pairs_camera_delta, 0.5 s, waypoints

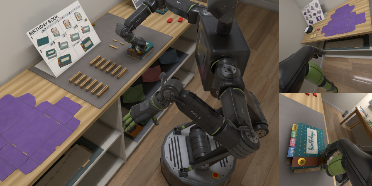R -4 -258 1801, 2 68 73, 90 -33 29, 16, tips 16 31 124, 24 63 125, 6 62 125, -10 42 57, -22 42 51. L 7 118 1115, 2 68 73, 100 -4 1, 96, tips 15 12 123, 21 -106 124, 4 -106 125, -13 -107 122, -28 -104 102. Base. Camera 1990, -2 -69 -73

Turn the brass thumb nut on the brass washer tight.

R: position x=+1 y=+0 z=+2 rotation rx=+0.9 ry=+45.3 rz=+48.3 grip=-15 thumb thumb_x=+1 thumb_y=+12 thumb_z=-4 index index_x=-1 index_y=-7 index_z=-2 middle middle_x=+1 middle_y=-6 middle_z=-3 ring ring_x=+0 ring_y=+2 ring_z=-1 little little_x=+0 little_y=+0 little_z=-1 | L: position x=+0 y=-1 z=+0 rotation rx=+0.0 ry=+0.0 rz=+0.1 | base forward=+0 left=+0 turn_left=+0.0
